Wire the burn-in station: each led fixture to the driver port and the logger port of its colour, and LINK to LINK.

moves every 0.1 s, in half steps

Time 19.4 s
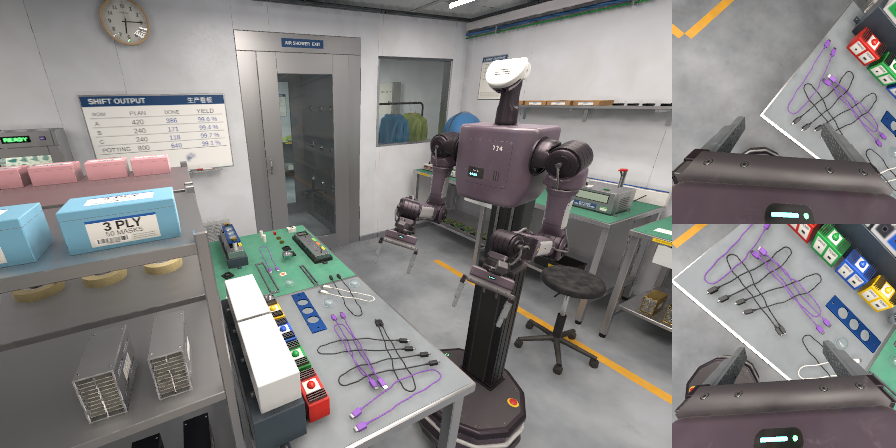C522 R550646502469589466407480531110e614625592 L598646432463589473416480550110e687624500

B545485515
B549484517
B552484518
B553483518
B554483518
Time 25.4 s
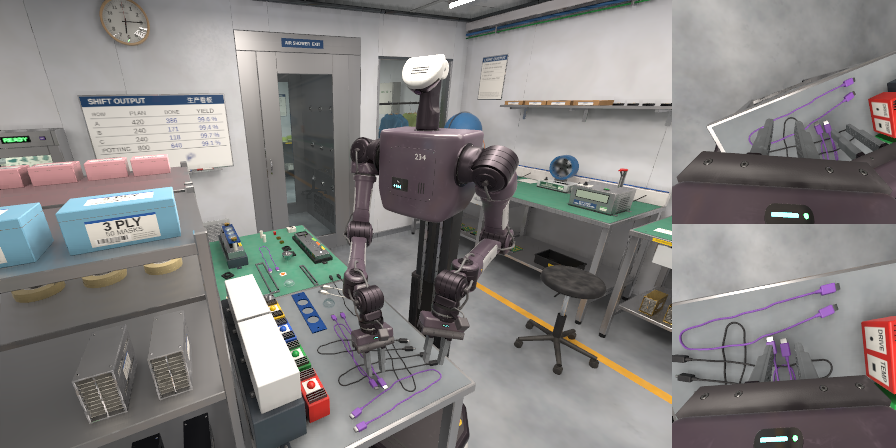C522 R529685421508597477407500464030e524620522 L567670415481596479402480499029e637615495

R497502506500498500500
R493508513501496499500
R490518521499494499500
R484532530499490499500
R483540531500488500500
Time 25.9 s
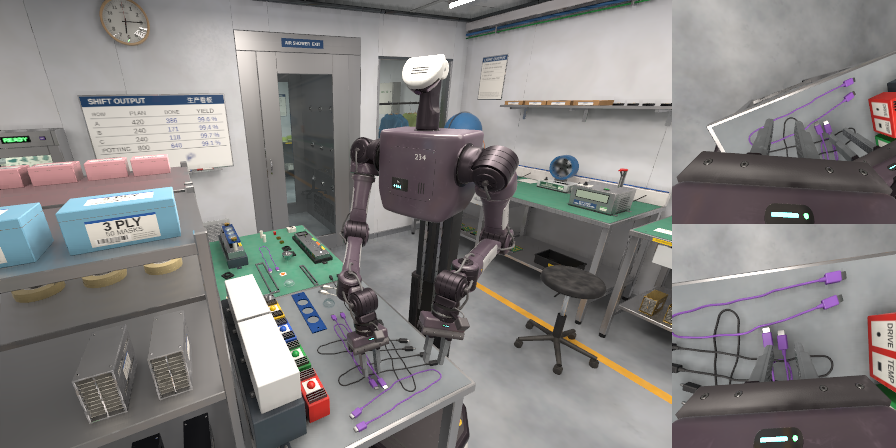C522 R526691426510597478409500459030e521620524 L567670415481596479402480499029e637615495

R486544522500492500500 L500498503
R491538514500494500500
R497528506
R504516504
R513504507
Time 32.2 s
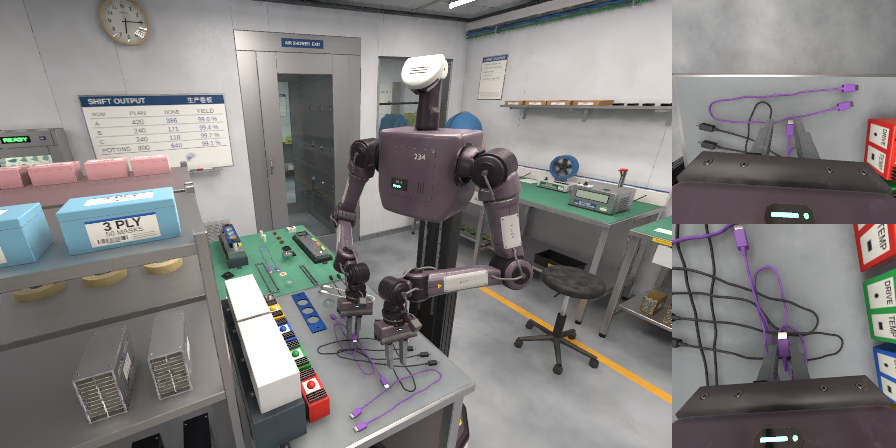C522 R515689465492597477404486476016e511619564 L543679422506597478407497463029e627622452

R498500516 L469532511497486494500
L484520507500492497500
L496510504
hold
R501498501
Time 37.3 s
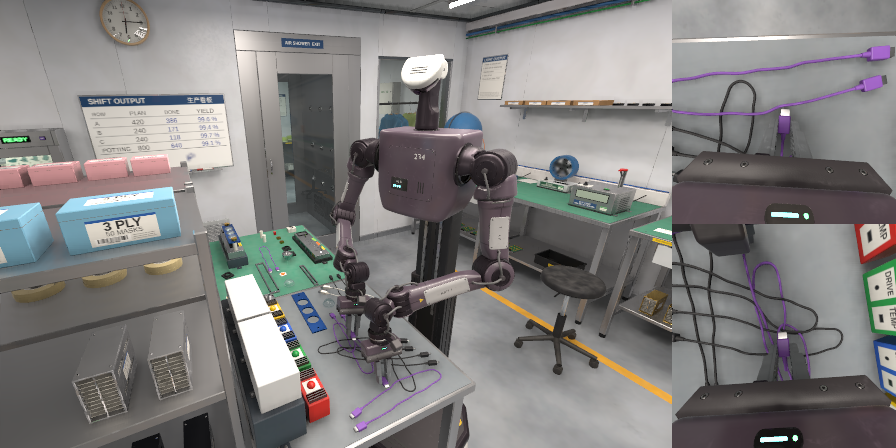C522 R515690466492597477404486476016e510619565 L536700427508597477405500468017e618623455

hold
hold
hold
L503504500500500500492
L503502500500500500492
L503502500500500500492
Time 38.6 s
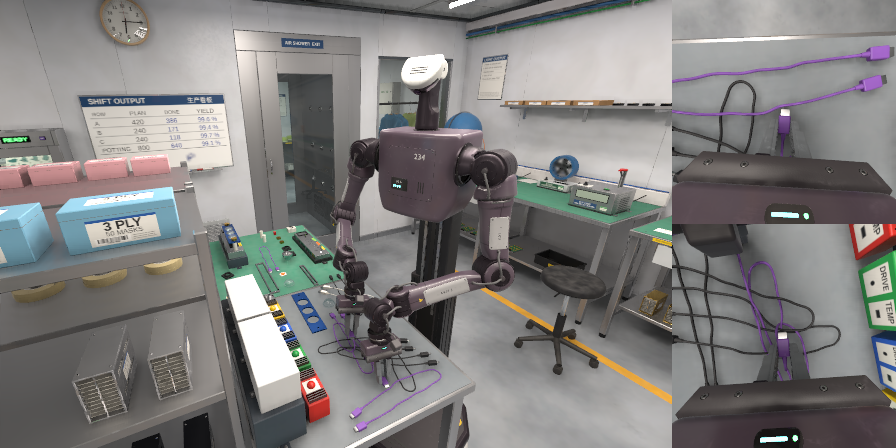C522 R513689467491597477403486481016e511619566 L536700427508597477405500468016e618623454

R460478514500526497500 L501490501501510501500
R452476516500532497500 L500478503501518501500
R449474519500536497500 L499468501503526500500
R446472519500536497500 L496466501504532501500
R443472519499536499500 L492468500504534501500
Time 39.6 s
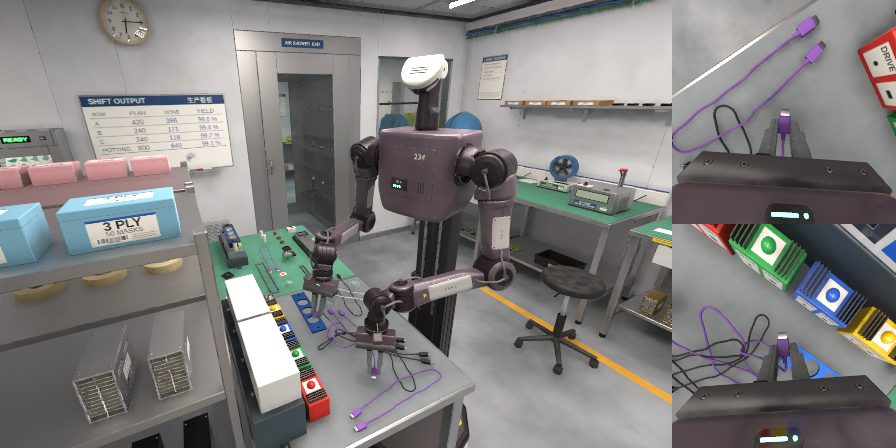C522 R483675477484597483411493545016e532623565 L528691427495598481402499521016e619624456

R447470518497536500500 L469496502501536501500
R446470519497536500500 L469496500500536503500
R446472519496536499500 L467494501500534503500
R445472518496536499500 L467496501499534501500e476498487
R445472518497536500500 L470496501499534501500
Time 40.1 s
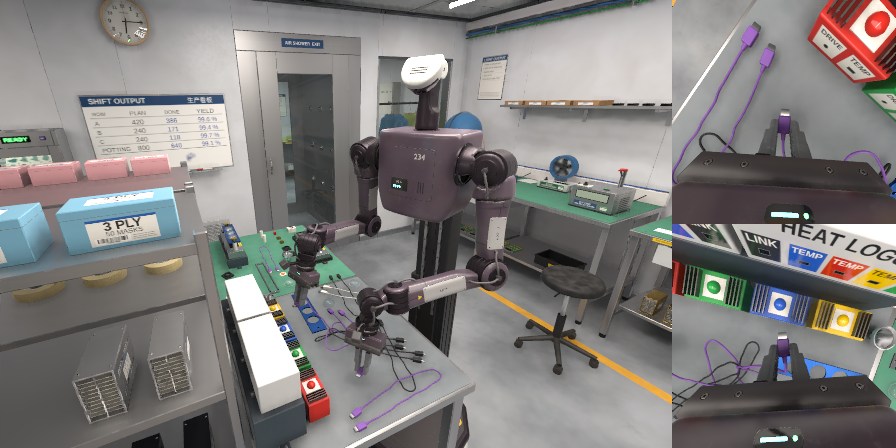C522 R468667482480597486432497573016e535624557 L519690428488598484415498553016e613624455

R445472518496536501500 L469494500499536501500
R445476518496534501500 L469496502497536503500
R442494506496528501500 L469496502496534504500
R441512494496520501500 L470496501497534503500
R456518490 L467494498497534503500
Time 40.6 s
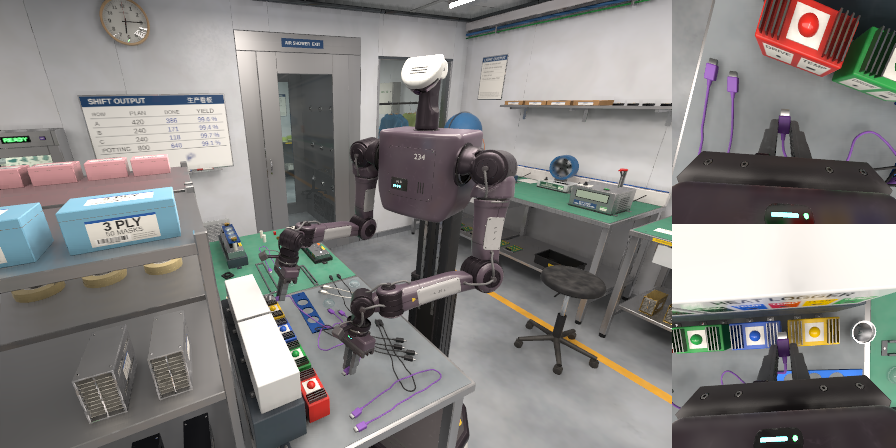C522 R451665484476596489456500590016e528625551 L510689428481597487438499578016e608623452

R475516488 L465500498496534504500
R492508494 L458512494497526503500
L453524490497518503500
R504498501500500500500 L462524490
L477518491
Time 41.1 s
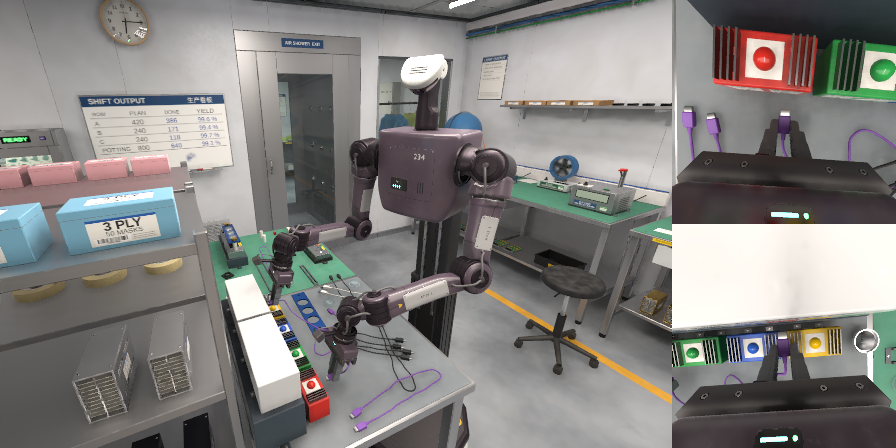C522 R448667483476596489456500590016e525624550 L498693425476596488456500590016e597620447

L492508497500500500500
R503498500
hold
hold
hold
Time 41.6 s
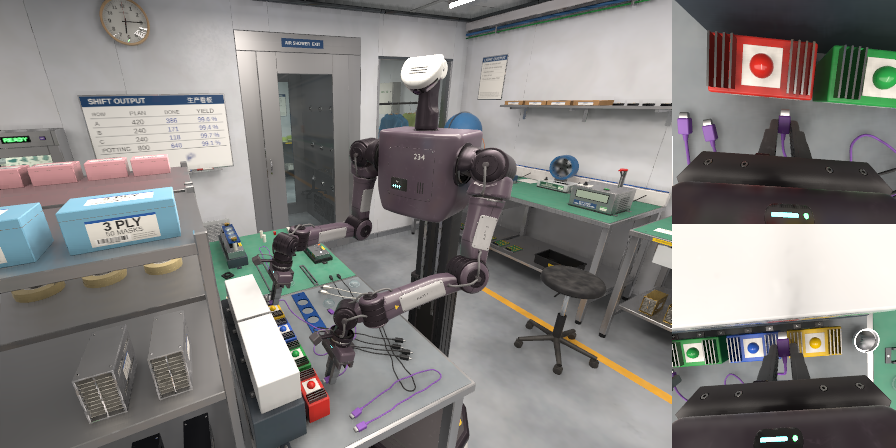C522 R448667482476596489456500590016e525624550 L497695425476596488456500590016e596620447

hold
hold
R494498500 L497498494
R487498498 L492498489
R484498496 L489498489
R486496494 L487498493
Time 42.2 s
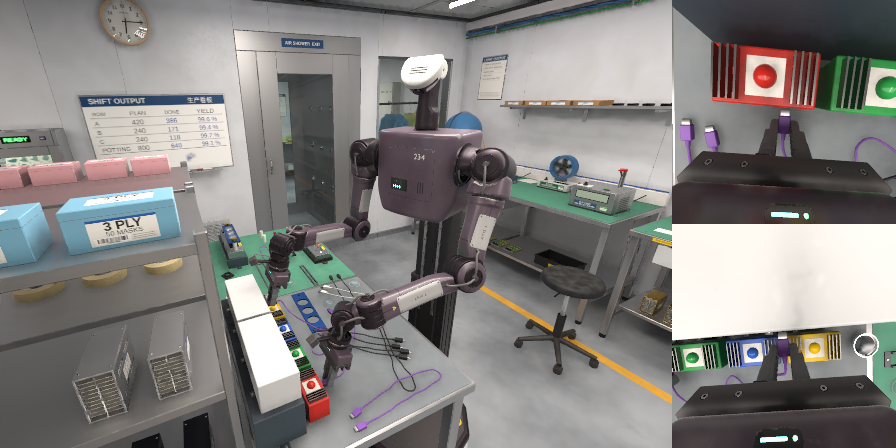C522 R445667482476596489456500590016e523624549 L494695423476596489456500590016e593619446

R489496494 L489498494
R489498494 L490498496499502501500
R487498493 L487498493
R483498491 L483498491
L483498491
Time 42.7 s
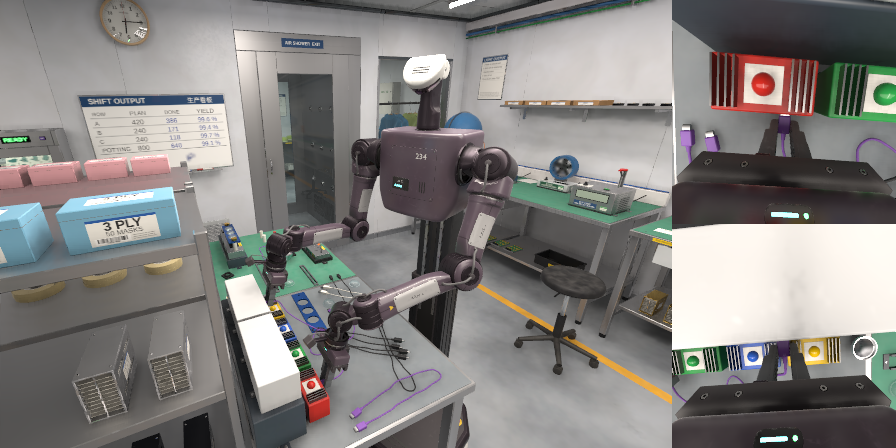C522 R443667481477597489456499590016e521624546 L493695422477597489457500590016e589617445

hold
hold
R483500491496500504500 L482500490
R478500488 L478500488499498504500
R473500487 L472498486497498506500
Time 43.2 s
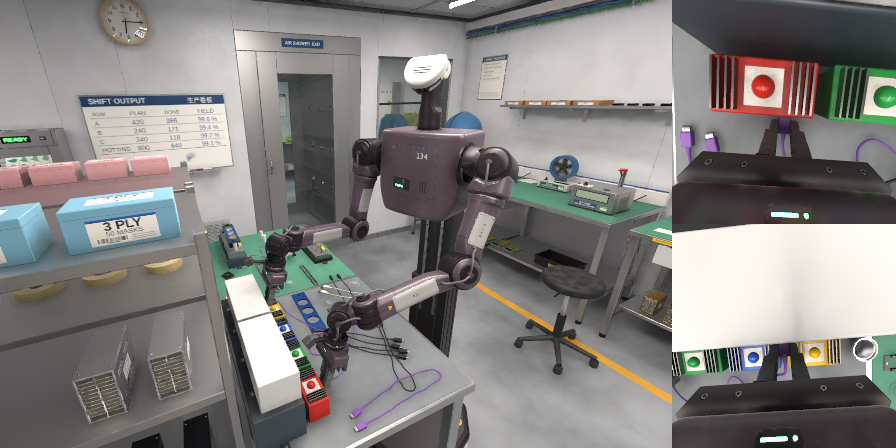C522 R442667481477597489456500590016e520624545 L492695422477597489457500590016e588617445

R470500484497500506500 L470498484
L475498486498500507500
hold
hold
R483500491496500504500 L482498490499500504500
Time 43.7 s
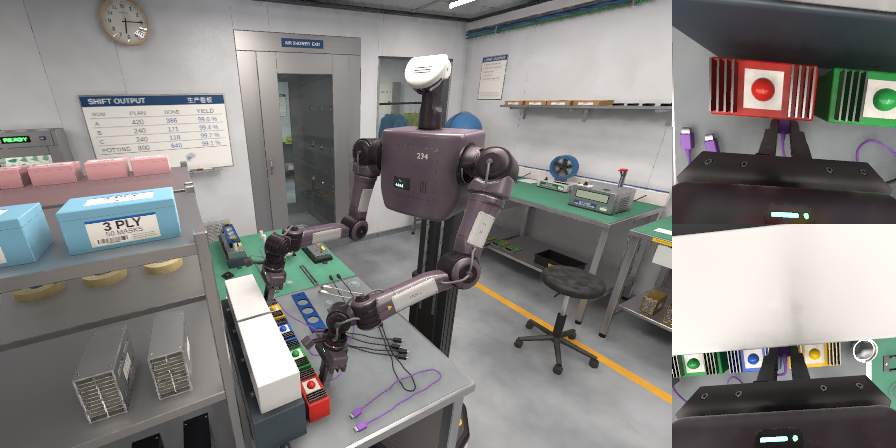C522 R442667480477597489456500590016e519623545 L492695422477597489457500590016e587616445

R490498496 L489498494
R497498500497500503500 L497498497497500503500
R504498501499500501500 L504498501499500501500
R504498501
L504498501
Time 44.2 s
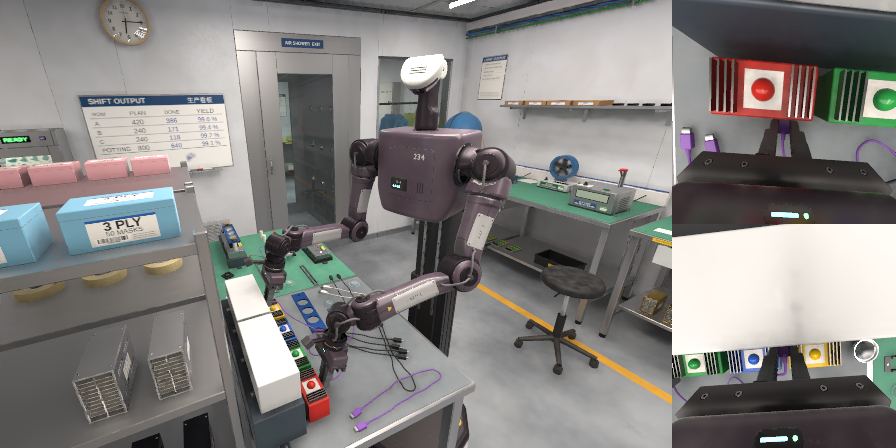C522 R442667480477597489456500590016e521624546 L492695422477597489457500590016e589618445

hold
hold
hold
hold
R508498503 L507496502
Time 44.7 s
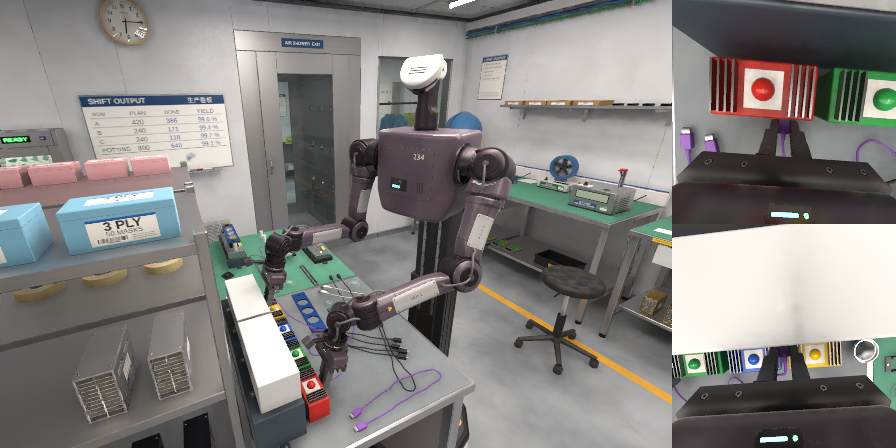C522 R442667480476596488456500590016e521624547 L492695422476596488457500590016e590618445

R508496503 L508496503
hold
hold
R508496503501500499514 L508496503500500500514
hold
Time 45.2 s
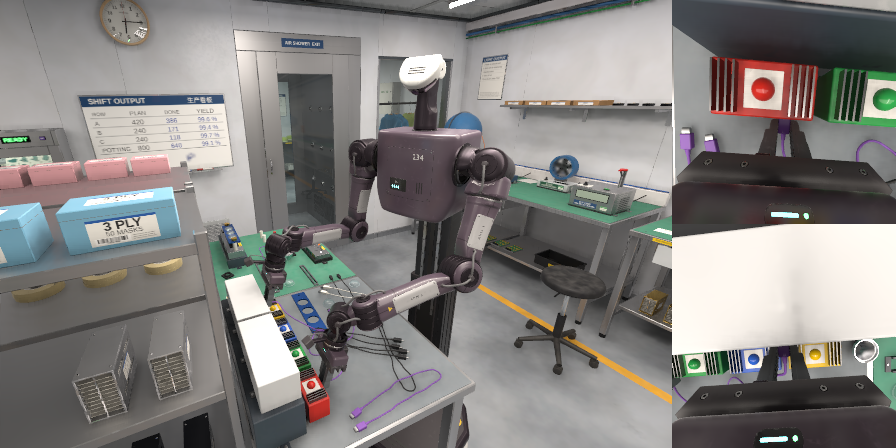C522 R442667480476596488456500590016e522624547 L492695422476596488457500590016e591618445

hold
hold
hold
hold
R501494499 L501494499
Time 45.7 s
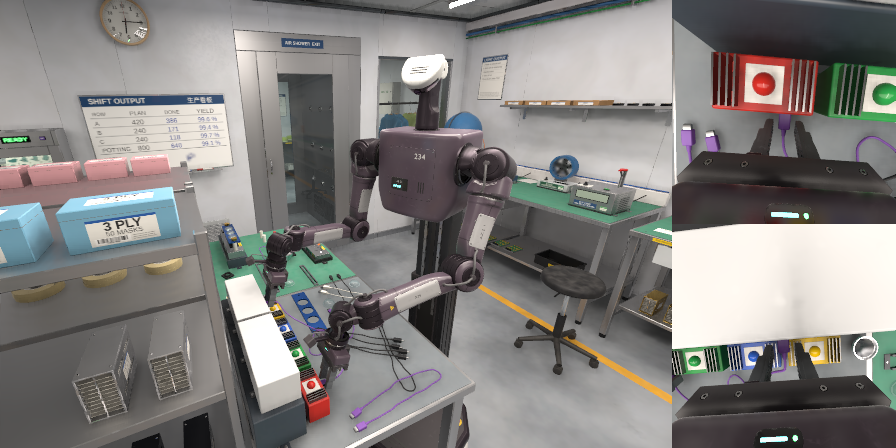C522 R443667481477597489456500590030e522624547 L493694422476596488457500590030e591618445

R504482501 L506480500
R516464504500498500500 L513460504500498500500
R528444509500494500500 L521438510501494501500
R545448509501486501496 L527428513503488503496
R561474505503474503500 L530430513504476507500
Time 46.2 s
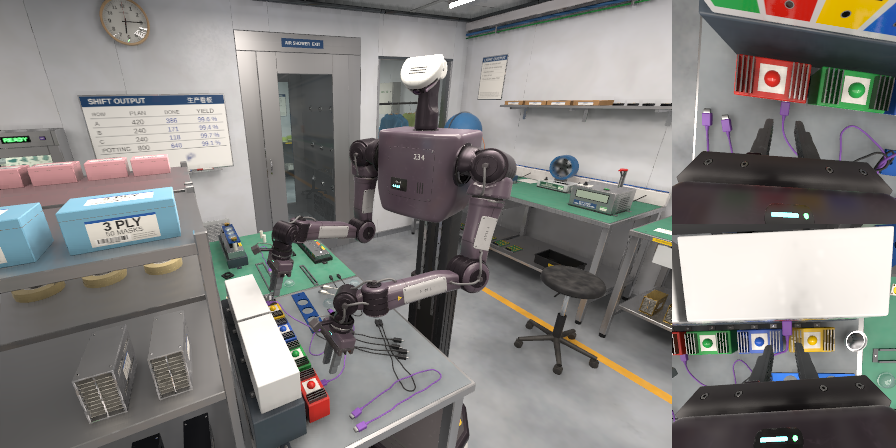C522 R450656482477596487449499586030e528625544 L497680424475596488450498587030e597621449

R569496502503468503500 L531438515506468509500
R571506501501466501500 L532448513507466507500
R569510499501464501500 L530458513507464507500
R569510499503464503500e538498516 L530466513507464507500
R569510502503464503500e535496522 L531472515508466509500
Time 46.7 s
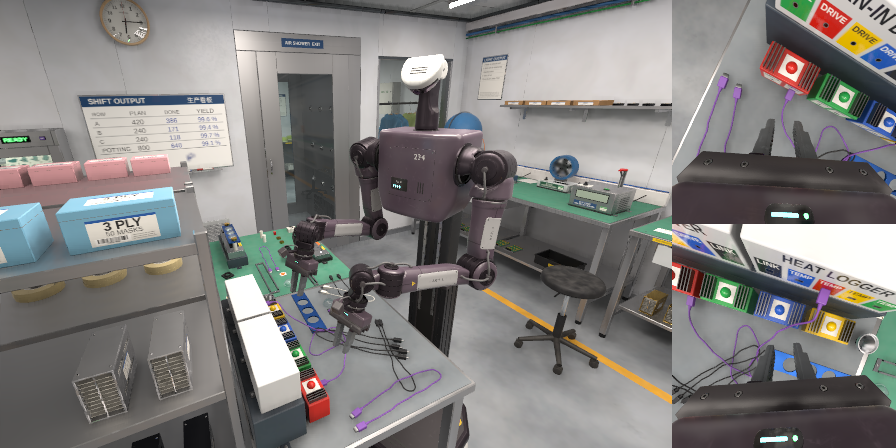C522 R469658482480596482423496564026e541624550 L506667428472595486425488565026e607624457

R569510502503464503500 L531478515510466507500
R571508501501464504500 L531486515510466507500
R571508501501464504500 L531494515510466504500
R568510501501464504500 L531496515510464504500
R568510501501466504500 L529498516511464506500
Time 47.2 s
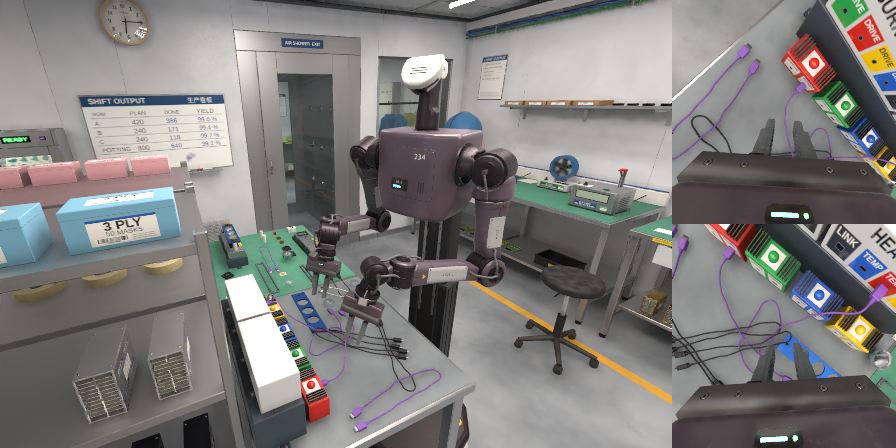C522 R489661482483596477406491533026e546622563 L514665432472595485409478534026e615625462

R568510501501466504500 L531500515511466506500
R568510501500464506500 L531500515510466504500
R569510499497464506500 L532498516510466504500
R569510499497466506500 L531498515510466507500
R569512497496466507500 L531500515510466507500
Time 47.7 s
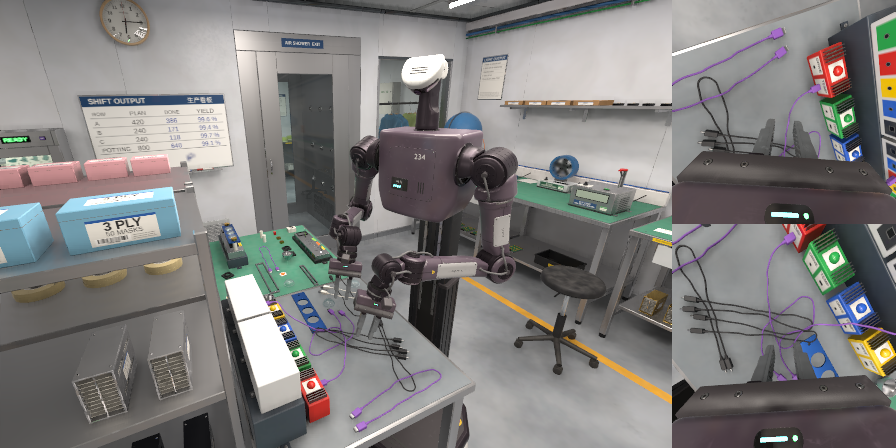C522 R508664482485595471401485500026e530616582 L522665435471595486404471500026e624624466

R567514497491466508500e350446541 L531500515510466504500
R561516497489470508500e360440519 L530500513510468504500
R554516498489474508500e383446494 L528500515510470504500
R542514501489480508500e414460481 L528498515510470504500
R530510502491486506500e454478484 L531500512510468504500
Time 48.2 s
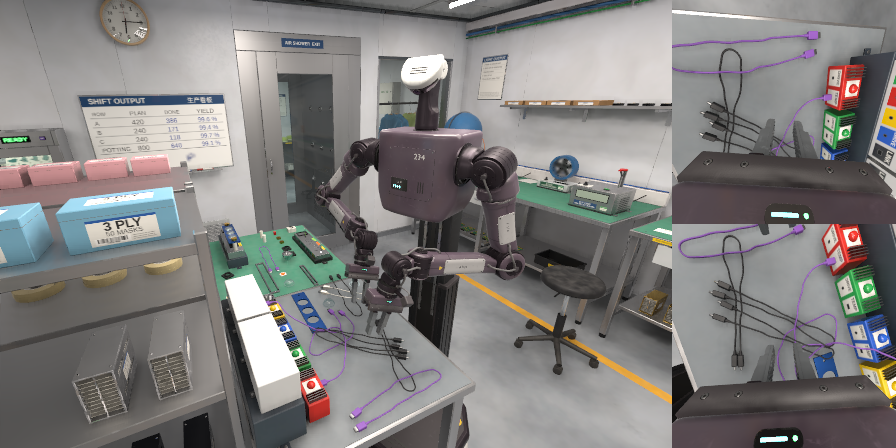C522 R521668481486590459405476478026e494602585 L530665439471595486411468468026e632622468

R520506503494490506500e483492491 L532500513511466506500
Re496500496 L531498515511466506500
R506500500 L531500515510466504500
L532504516510464502500
L532506513510464499500
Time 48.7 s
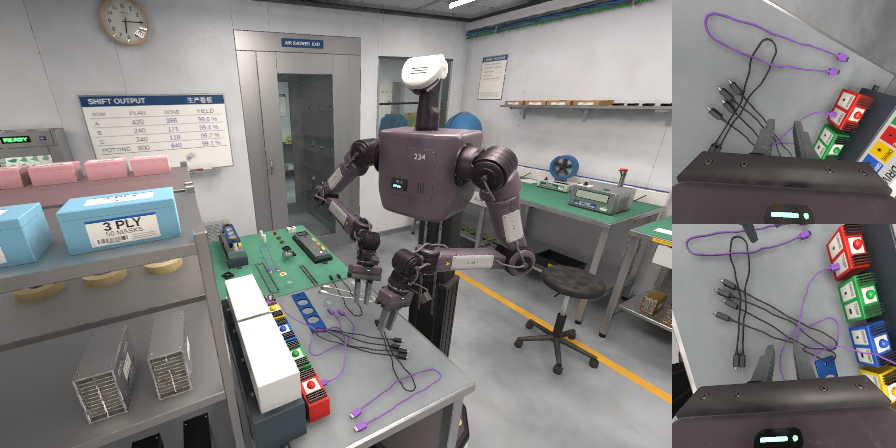C522 R523669481486589457407474476026e492601584 L539665443473595486429470436026e640620469

L532512513510466496500
L534518515511468492500
L534524515509468486500
L532528513507470482500
L531534509506474477500e483502463
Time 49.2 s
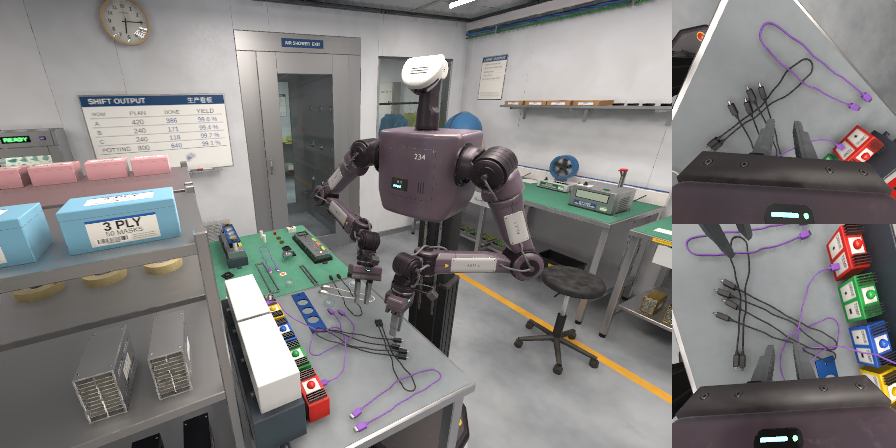C522 R523669481486589457407474476026e492601584 L547672447489599488449484415026e641619461

L528536512506476475500e475506471
L527536510505476473500e468508473
L527536510503476472500e463510480
L527534510502478473500
L523530509502482476500
